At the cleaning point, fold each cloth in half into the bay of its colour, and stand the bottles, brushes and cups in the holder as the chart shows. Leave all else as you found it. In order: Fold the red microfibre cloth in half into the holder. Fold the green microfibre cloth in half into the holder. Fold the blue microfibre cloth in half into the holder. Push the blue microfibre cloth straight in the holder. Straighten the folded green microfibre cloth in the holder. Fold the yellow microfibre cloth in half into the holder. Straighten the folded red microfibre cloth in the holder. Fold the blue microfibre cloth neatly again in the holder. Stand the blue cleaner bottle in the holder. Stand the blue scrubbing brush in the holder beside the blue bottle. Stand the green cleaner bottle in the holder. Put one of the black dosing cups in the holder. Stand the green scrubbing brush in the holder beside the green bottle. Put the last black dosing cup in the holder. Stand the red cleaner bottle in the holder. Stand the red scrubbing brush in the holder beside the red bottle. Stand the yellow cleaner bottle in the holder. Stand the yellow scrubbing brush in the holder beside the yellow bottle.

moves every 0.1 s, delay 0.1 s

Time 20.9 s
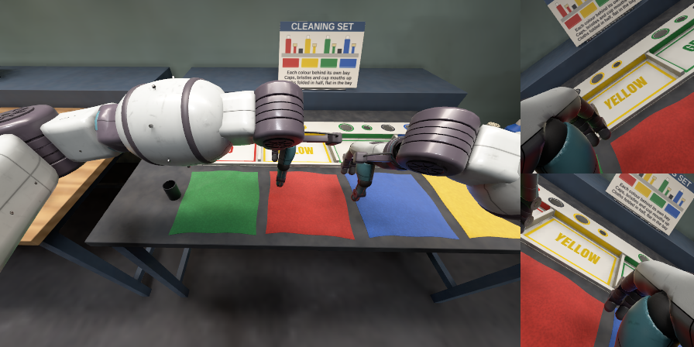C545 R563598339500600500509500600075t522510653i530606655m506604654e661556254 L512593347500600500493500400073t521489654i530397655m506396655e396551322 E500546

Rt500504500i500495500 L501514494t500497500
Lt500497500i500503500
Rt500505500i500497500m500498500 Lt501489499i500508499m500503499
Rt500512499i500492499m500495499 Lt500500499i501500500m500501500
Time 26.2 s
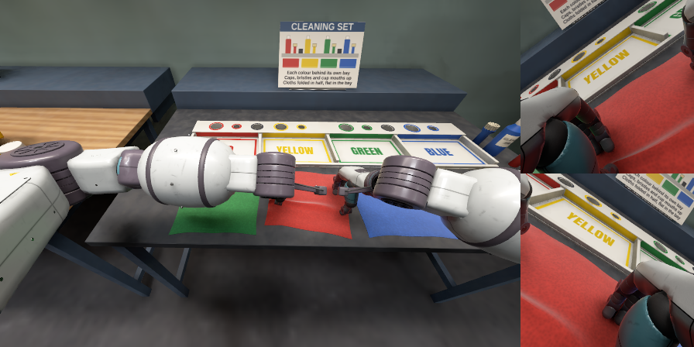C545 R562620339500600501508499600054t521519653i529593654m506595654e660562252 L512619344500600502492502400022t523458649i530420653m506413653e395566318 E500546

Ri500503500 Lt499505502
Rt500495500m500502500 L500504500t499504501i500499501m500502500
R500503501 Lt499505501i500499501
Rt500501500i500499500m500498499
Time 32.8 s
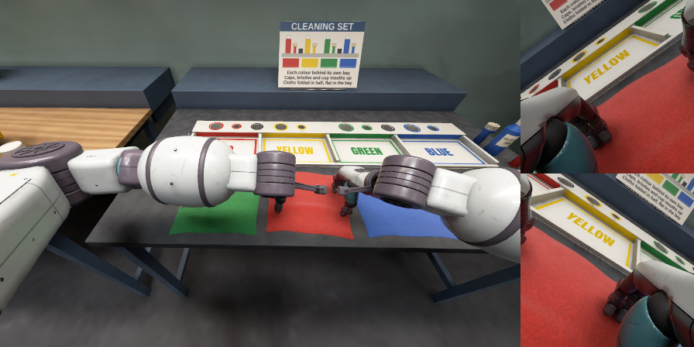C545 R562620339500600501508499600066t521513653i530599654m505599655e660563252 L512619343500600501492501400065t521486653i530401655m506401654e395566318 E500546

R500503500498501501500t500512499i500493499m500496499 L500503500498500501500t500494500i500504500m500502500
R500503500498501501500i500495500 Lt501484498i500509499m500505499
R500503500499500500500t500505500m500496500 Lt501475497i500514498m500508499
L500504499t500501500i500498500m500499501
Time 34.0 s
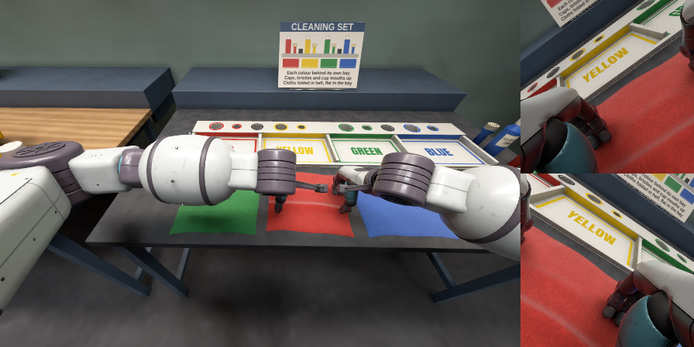C545 R562620339500600499508501600049t522523653i530593654m506592654e660563253 L513619343499600499492499400064t521485653i530400654m506401654e395567318 E500546

Lm500495501
hold
Li500497501
R500504499500501500500 L500504502499500499500m500495502
R500505499
Li501497500
R501505500
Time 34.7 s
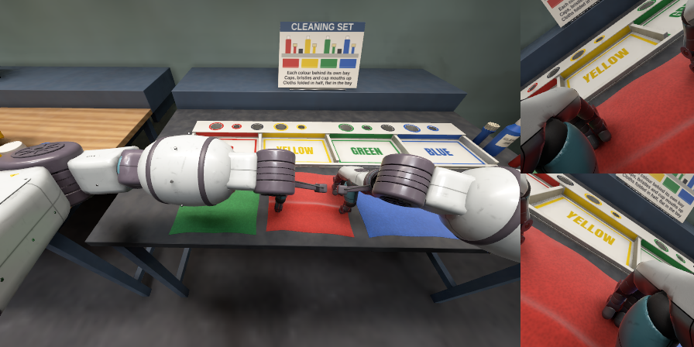C545 R562620339500600500508500600048t521524653i530592654m505592655e660563253 L513619343500600499492500400063t521483653i529399655m506400655e395567318 E500546

Li501499499
hold
Li500501500
Li500502500
Li499503500
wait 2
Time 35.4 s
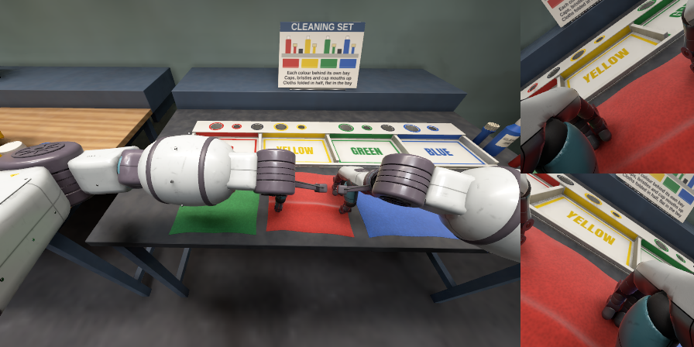C545 R562620339500600500508500600048t521524653i530592654m505592655e660563253 L513619343500600500492500400062t521483653i530400654m506401655e395567318 E500546

L500505501499500500500
Ri501500500 L500505501500500500500
Ri500501500m500501500
L500504501
Rm500499500 Lm500499500
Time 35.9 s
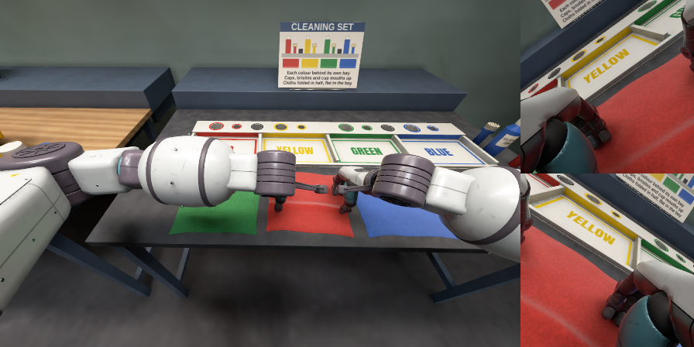C545 R562620339500600500508500600048t521524653i530592654m506592654e660563253 L512619343500600500492500400062t521483653i529401654m506401655e395567318 E500546

Rt500505500i500496500m500497500 Lt500492500i500505500m500503500
Rt501512499i500492499m500495499 Lt501483498i500511499m500506499
R501504500t501517497i500489498m500493498 L500505501t501476496i500514498m500508498
Rt502526495i500484497m501490498 Lt502471494i500517497m500512498
Rt502522496 Lt501482496m500512498
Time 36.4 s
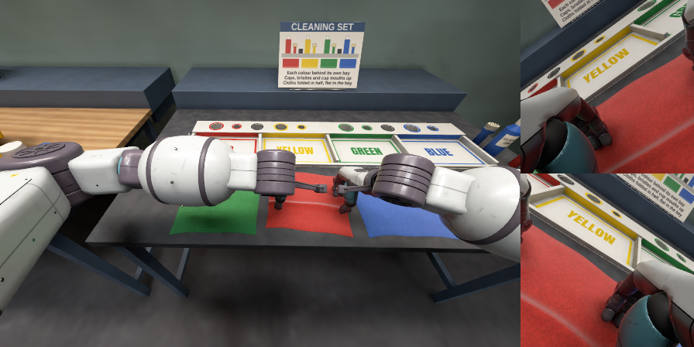C545 R562620338500600499508501600039t521528652i530586653m506588654e660563253 L512619343500600500492500400044t522471652i529410654m506403654e395567318 E500546

Ri500491498m500494499 Lt500494499i500506499m500511499
R500504499500499500500t500502500i500496500m500496500 Lt499504502i500500501m500508500
Rt499496502i500500501m500497501 L500503498t499506503
Rt499493503i500501502 L500504498t499510503i500495502m500502501
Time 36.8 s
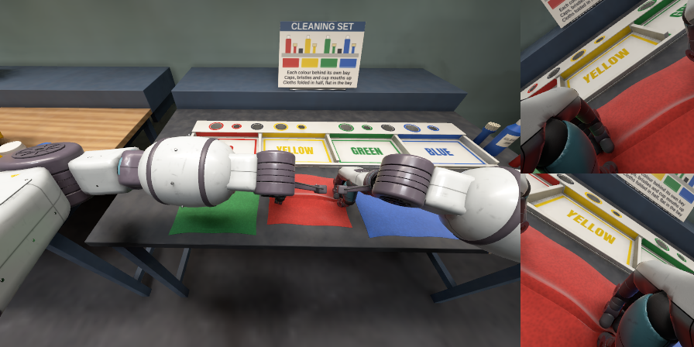C545 R562620339500600499508501600009t523549649i530575651m506580652e660563253 L512619344500600500492500400019t523456649i529421652m506412653e395567318 E500546

R500504499t499493503i500502502m500499501 Lt499513503i500492502m500500501
Rt500494502 L500505499t499514502i500491502m500499501
Rm500498501 Lt499514502i501491502
Rt500495502 Lt499513502i501492501
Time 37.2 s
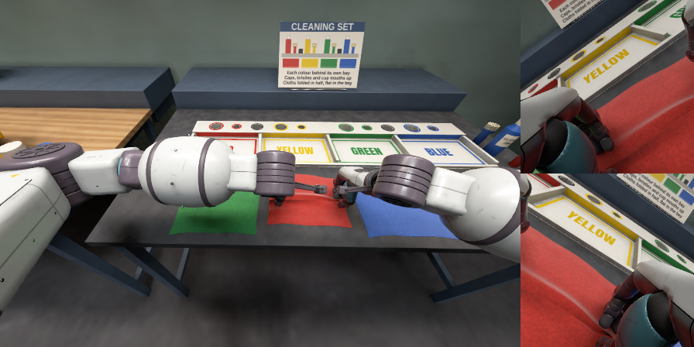C545 R562620339500600500508500600013t522544651i530576653m506579654e660563253 L513619344500600501492501400029t522464652i529417654m506411654e395567318 E500546

Rt499495502 L500505499t500513502i501493501m500499501
Rt499495501i500501501 Lt500513502
Ri500501501m500499500 L500505499t500504501i500501500m500502500
R501505499t499493501i500503501m500501500 Lt500497500i500503500m500501500
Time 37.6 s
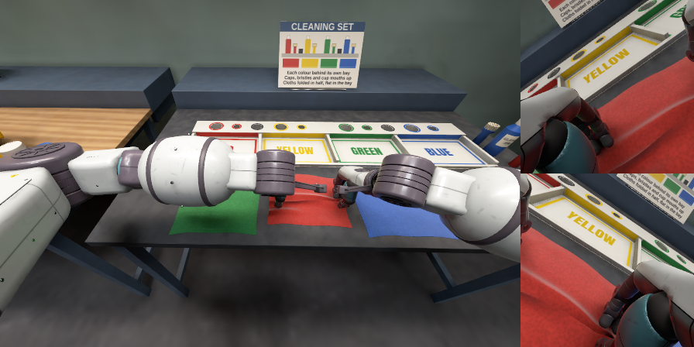C545 R562620339500600500508500600015t522543652i530577654m506579654e660563253 L513619344500600500492500400038t521470653i530411655m506411654e395567318 E500546

Rt499492501i500505500m500503500 L500504499t501490498i499507498m500503499
Ri500506500m500504500 Lt501484497i499511498m500505499
R500504499t500492502i500506501 Lt501485497
Rt500490502i500506501m500504501 L500504501t501491498i500505499
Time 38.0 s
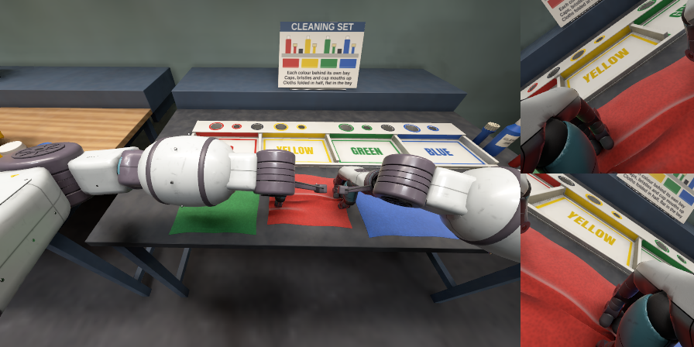C545 R562620339500600500507500600019t522540652i530578653m506580654e660563253 L512619343500600500492500400028t522463652i529417653m506412654e395567318 E500546

Rt500489502i500506501 L500504500t500499500i500501500m500504500
R501505499t500489502i500506501m500503501 L500504499t499504502i500499501
Rt500489502 Lt499506502i500497501
Rt500489502m499503501 L500505499t499506502
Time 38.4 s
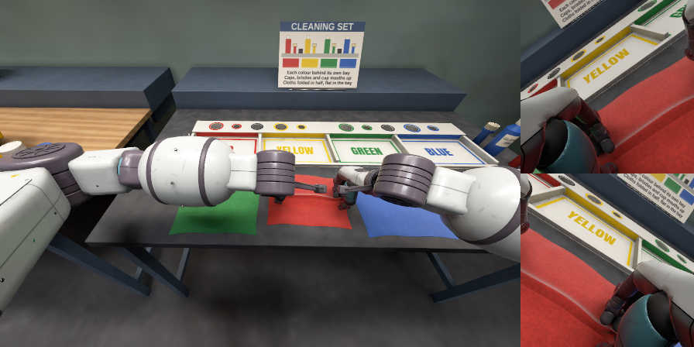C545 R562620339500600500507500600025t522537652i530582654m506582654e660563253 L512619344500600501492501400018t522456651i529421653m506414653e395567318 E500546

R500504500t500497501i500499501m500499500
Rt500501500i500499500 Lt500506502i500498501m500502501
Rt501509498i500494499m500496499 Lt499509502
R500505499t501517496i500490497m500494498 L500505498i500498501
